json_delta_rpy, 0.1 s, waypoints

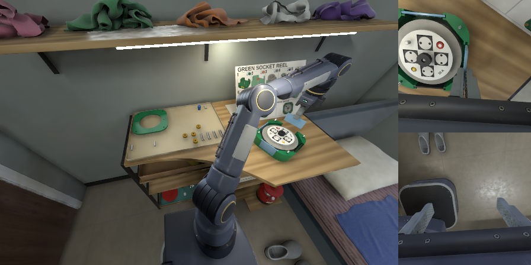R 329 -348 842, 0 0 -100, 0 -100 0, 110. L 530 453 908, 0 0 -100, 90 44 0, 3. Base. Head 78 47. Camera -12 78 1309, 14 67 -73, 98 -20 0

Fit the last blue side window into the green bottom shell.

{"right": {"position": {"x": -0.2, "y": -0.3, "z": -0.1}, "rotation": {"roll": 0.0, "pitch": -0.1, "yaw": 0.0}}, "left": {"position": {"x": -1.6, "y": 2.4, "z": -18.0}, "rotation": {"roll": -2.6, "pitch": -1.5, "yaw": 0.6}, "grip": 0.00}, "base": {"forward": 0.2, "left": 0.0, "turn_left": -0.1}, "head": {"pan": -0.7, "tilt": -0.1}}
